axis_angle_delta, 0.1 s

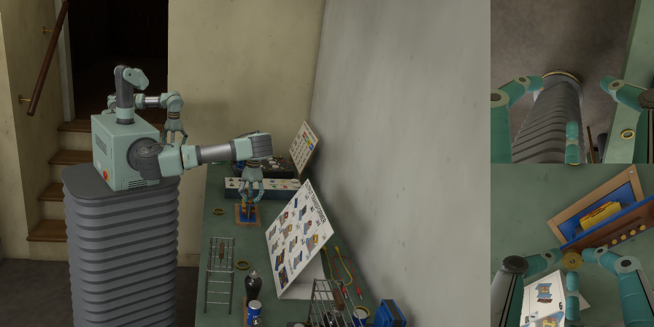R 521 -132 975, 0 0 -100, 100 -3 0, 30, tips 0 -23 147, 20 11 147, -20 12 147. L 398 401 1049, 1 0 -100, 100 0 1, 81, tips 0 48 146, 42 -25 146, -42 -24 147. Base. Camera -449 -1477 1779, 53 77 -36, 84 -54 8

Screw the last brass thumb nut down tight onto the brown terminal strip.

right position: 0.1 0.0 -0.4; rotation: 0.00 0.00 1.00 13.0; gripper: 2.0; thumb: 0.0 0.6 -0.1; index: -0.3 -0.2 0.0; middle: 0.3 -0.3 0.0
left position: 0.0 0.0 0.0; gripper: 8.0; thumb: 0.0 0.0 0.0; index: 0.0 0.0 0.0; middle: 0.0 0.0 0.0
base: 0.0 0.0 0.0
